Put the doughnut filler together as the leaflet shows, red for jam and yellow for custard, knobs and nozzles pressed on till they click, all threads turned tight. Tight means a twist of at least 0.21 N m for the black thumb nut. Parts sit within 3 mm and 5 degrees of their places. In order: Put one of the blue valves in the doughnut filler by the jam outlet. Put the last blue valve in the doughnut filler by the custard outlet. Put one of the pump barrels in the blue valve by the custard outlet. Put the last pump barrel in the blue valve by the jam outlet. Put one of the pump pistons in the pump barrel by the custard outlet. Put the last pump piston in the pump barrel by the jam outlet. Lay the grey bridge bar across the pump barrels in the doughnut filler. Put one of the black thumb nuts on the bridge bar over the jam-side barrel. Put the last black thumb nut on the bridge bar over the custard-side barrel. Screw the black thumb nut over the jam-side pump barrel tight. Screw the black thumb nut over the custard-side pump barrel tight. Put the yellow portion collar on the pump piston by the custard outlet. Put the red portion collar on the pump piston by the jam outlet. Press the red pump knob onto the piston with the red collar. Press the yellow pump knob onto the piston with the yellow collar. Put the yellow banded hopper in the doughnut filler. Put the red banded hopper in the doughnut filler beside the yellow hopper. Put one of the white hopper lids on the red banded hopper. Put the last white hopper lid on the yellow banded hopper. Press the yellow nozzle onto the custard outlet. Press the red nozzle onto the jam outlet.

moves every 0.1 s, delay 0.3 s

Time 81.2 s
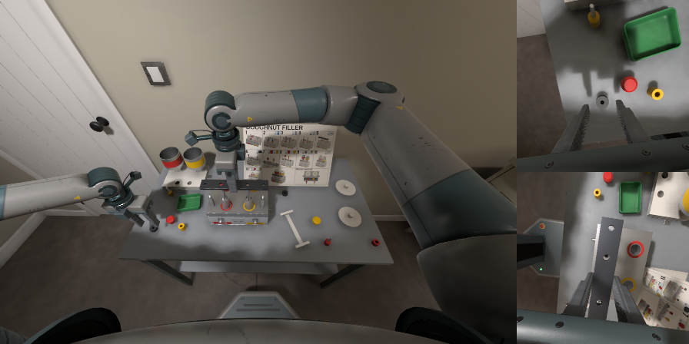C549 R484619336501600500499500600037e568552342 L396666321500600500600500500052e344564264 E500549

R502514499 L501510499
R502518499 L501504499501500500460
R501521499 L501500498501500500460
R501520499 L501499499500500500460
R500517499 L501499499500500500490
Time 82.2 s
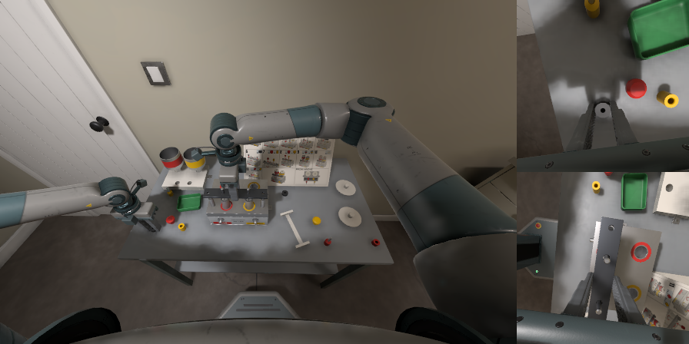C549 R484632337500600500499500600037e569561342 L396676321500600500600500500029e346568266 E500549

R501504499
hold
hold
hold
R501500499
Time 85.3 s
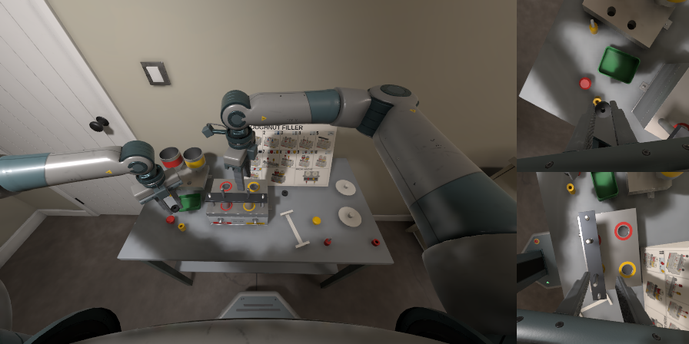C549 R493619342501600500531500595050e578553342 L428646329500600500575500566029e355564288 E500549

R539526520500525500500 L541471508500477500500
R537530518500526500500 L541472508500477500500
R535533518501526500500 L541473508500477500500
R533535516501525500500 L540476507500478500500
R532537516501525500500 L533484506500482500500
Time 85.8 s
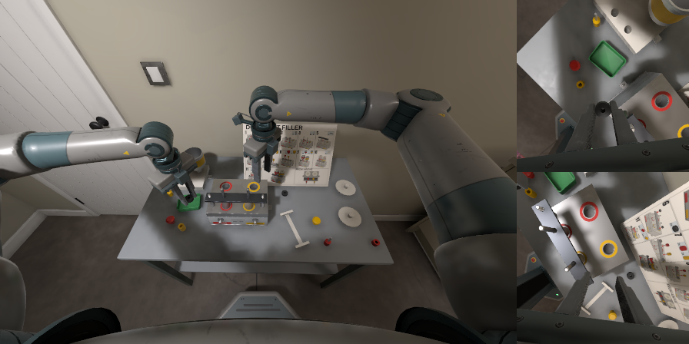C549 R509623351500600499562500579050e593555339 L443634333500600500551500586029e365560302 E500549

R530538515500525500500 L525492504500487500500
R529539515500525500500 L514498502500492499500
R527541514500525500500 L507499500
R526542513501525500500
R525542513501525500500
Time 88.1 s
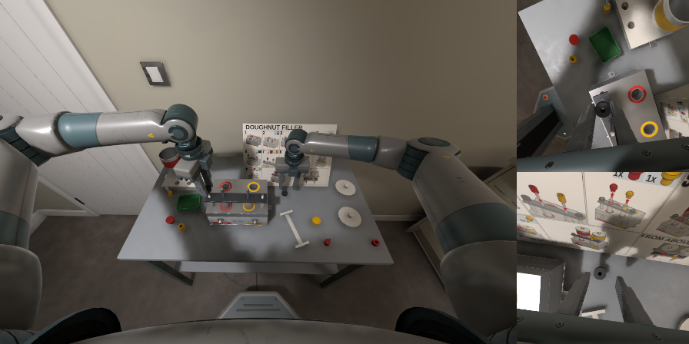C549 R537664367500600500600500501050e611579329 L459626336501600500522500597029e377558314 E500549

L500512499
L501511499
L500509499e500503500
L500508499
hold
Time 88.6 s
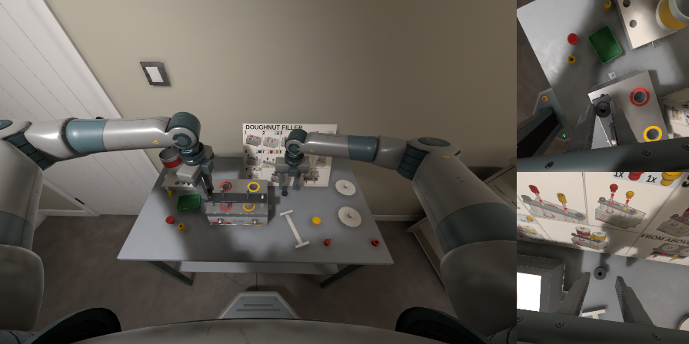C549 R536664367500600500600500501050e611579329 L459632336500600500522500597029e377561314 E500549

hold
hold
R499497499
R498494499
R496496499
R495501499
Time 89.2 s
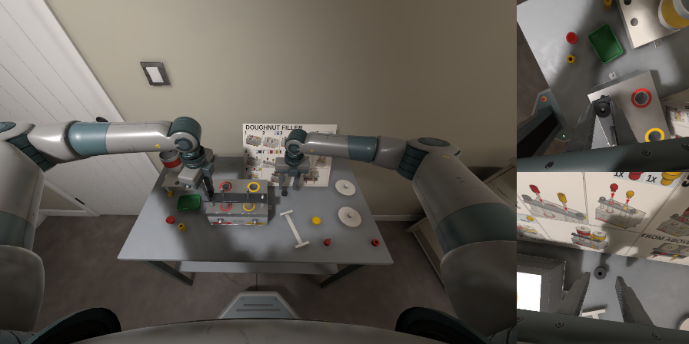C549 R536664367500600500600500501050e611579329 L459634337500600500522500597029e377562315 E500549

hold
hold
hold
hold
R500507499
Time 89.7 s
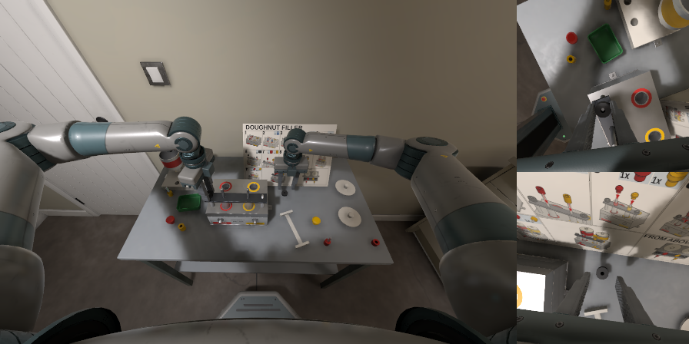C549 R535664367500600500600500501050e609579329 L459634337500600500522500597029e377562315 E500549

R500514499
R500523499
R500527499
R500524499
R500517499
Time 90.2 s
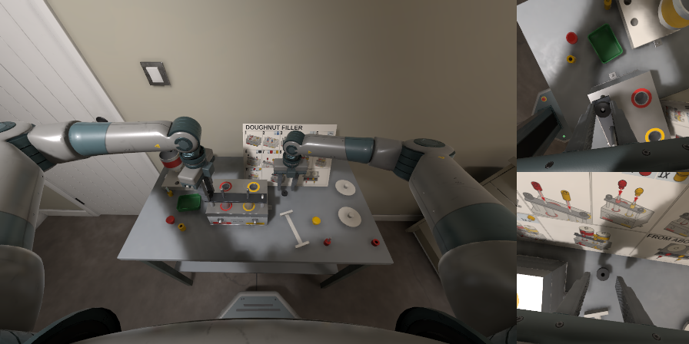C549 R535666367500600500600500501050e609580329 L459634337500600500522500597029e377562315 E500549

R500509499
hold
hold
hold
R500499499501501500460
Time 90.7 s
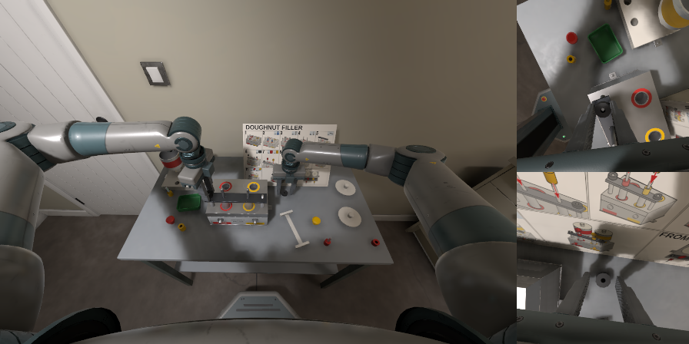C549 R535674367500600500600500501050e608585329 L459634337500600500522500597029e377562315 E500549

R500499499501501500460
R501499499500500500461
hold
hold
hold
hold
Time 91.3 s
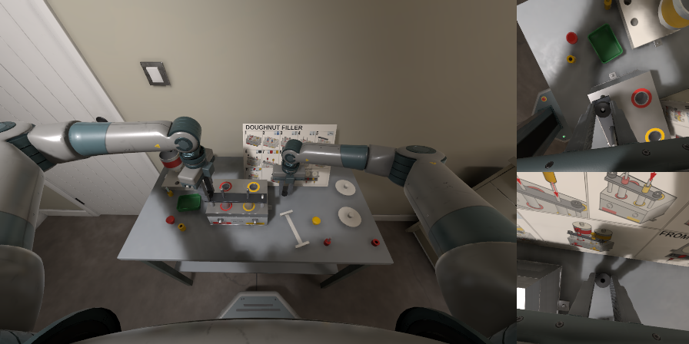C549 R535674367500600500600500500029e608585328 L459634337500600500522500597029e377562315 E500549

R500494499500499500500
R499487499500497500500
R498478497501491500500
R496471495500485500500
R494466492500480500500
R492463490500478500500
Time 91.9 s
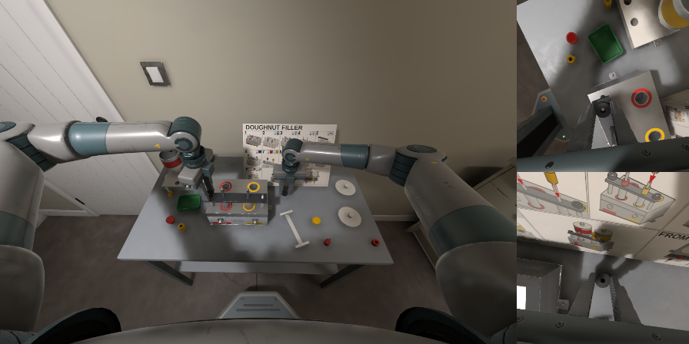C549 R535673367500600500600500501029e608584329 L459634337500600500522500597029e377562315 E500549

R490463487500477500500
R488464486500477500500
R486466484499477500500
R485466483499477500500
R484467482500476500500e491478508
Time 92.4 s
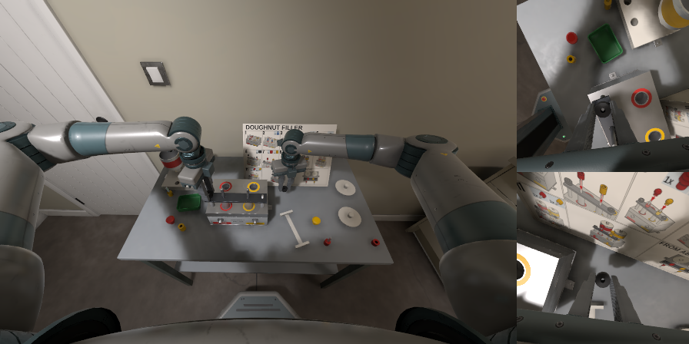C549 R532661364500600501597500526029e609577330 L459634337500600500522500597029e377562315 E500549

R484468481500476500500
R483469480500477500500
R483470479500477500500
R482470479500477500500
R482471478499477499500
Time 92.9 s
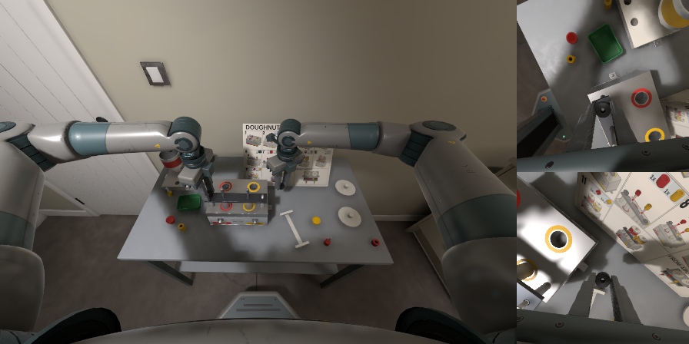C549 R527648358500600501583500555029e607569333 L459634337500600500522500597029e377562315 E500549

R481472478499477499500
R480473477499476500500
R480475477500476500500
R478476476500476500500
R478479475500477500500
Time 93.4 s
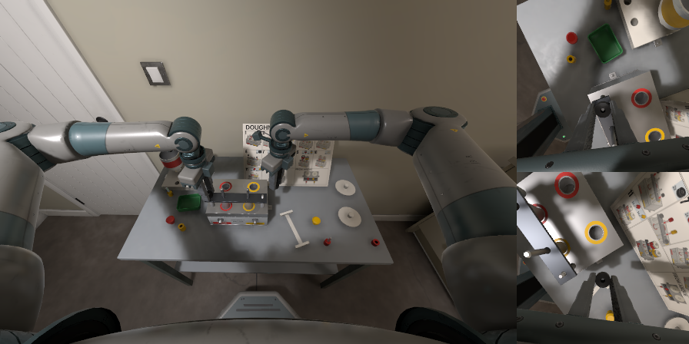C549 R519636350500600500562500579029e603561335 L459634337500600500522500597029e377562315 E500549

R479481475500479500500
R482487479500483500500
R487492484500487500500
R492496490
hold
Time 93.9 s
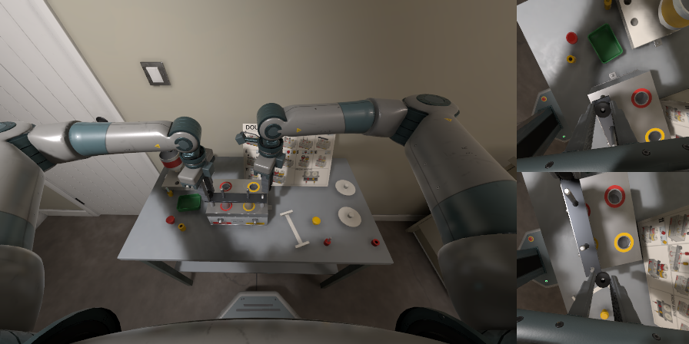C549 R511627341500600500534499594029e596556338 L459634337500600500522500597029e377562315 E500549

hold
hold
hold
R500506499
R501512499
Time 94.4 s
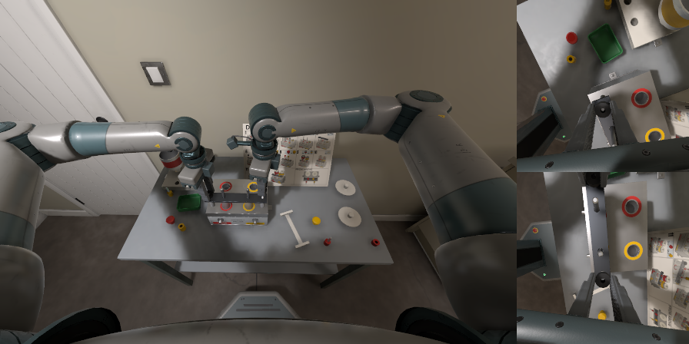C549 R508625337500600500523499597029e592555339 L459634337500600500522500597029e377562315 E500549

R501515499
R501514499
R501512499
R501510499
R501509499
R500508499
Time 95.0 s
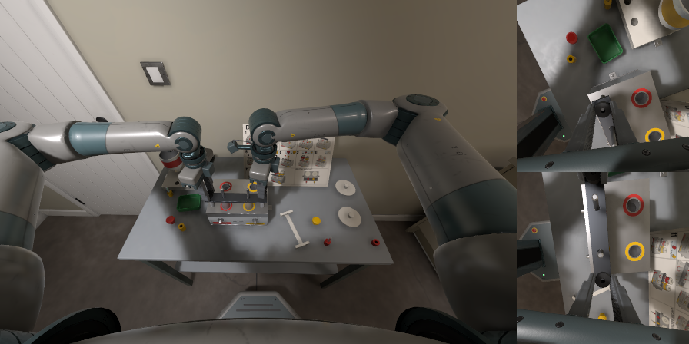C549 R508629336500600500523500597029e592558339 L459634337500600500522500597029e377562315 E500549

hold
R500503499
R500501499
hold
hold
